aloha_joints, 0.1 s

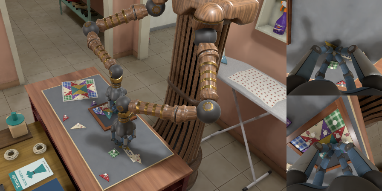R joints 27 72 -110 115 65 -80 -15, 493 6 922, 0 0 -100, -30 95 0, 5, tips 0 -13 178, 12 -1 179, 0 12 178, -13 0 178. L joints 61 69 -107 110 64 -82 36, 588 280 913, -1 0 -100, -95 30 0, 16, tips 0 18 179, 19 0 179, 0 -18 178, -18 0 178. Torso joints 469. Base. Camera 1103 1229 2078, -44 -66 -61, -86 51 6
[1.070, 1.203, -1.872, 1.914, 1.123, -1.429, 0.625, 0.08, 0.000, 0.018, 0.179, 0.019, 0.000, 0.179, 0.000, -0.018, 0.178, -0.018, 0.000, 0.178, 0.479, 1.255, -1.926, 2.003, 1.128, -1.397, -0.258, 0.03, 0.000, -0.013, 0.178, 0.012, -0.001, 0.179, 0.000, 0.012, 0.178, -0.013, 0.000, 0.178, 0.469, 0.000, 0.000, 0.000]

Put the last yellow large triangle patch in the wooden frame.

[1.070, 1.203, -1.872, 1.914, 1.123, -1.429, 0.625, 0.08, 0.000, 0.018, 0.179, 0.019, 0.000, 0.179, 0.000, -0.018, 0.178, -0.018, 0.000, 0.179, 0.478, 1.255, -1.926, 2.002, 1.130, -1.398, -0.259, 0.00, 0.000, -0.003, 0.172, -0.003, 0.000, 0.169, 0.001, -0.004, 0.169, 0.001, 0.000, 0.169, 0.469, 0.000, 0.000, 0.000]
